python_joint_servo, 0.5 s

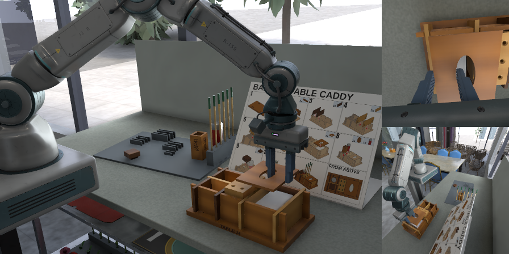R joints 42 52 -22 80 22 53 -72, 406 -501 942, 0 1 -100, -3 100 1, 34. Torso joints 598. Base. Camera -325 -913 1345, 69 65 -32, 66 -75 -7
arm.servo_j([0.740, 0.916, -0.379, 1.388, 0.389, 0.917, -1.250])
arm.gripper.move(0.034)
torso.move(0.598)
base.move(0.000, 0.000, 0.000)

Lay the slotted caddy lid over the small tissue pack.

arm.servo_j([0.764, 0.960, -0.372, 1.345, 0.394, 0.907, -1.253])
arm.gripper.move(0.000)
